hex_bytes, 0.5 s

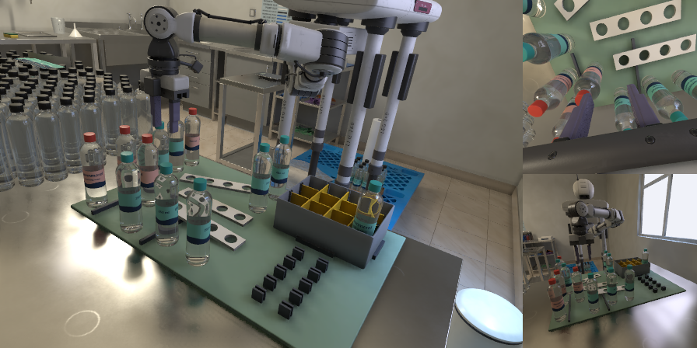R -202 271 789, 0 100 0, 83 0 -55, 47. Base. Camera 513, 5 43 90, 99 -11 0

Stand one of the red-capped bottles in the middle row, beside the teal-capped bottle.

7595CA847800800800932800800800
